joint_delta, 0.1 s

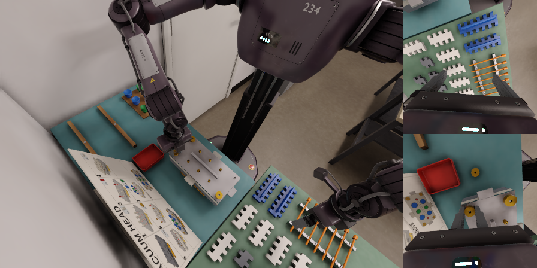R joints 69 40 -94 98 -75 -18 81, 429 -156 106, 0 0 -100, -91 41 0, 23. L joints 109 68 -131 113 -66 -2 -172, 401 330 182, 0 0 -100, -82 57 0, 110. Torso joints 874. Base. Camera 690 57 740, -51 -23 -83, -53 84 9

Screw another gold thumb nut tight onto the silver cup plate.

R499501502502500497515492 B500500500
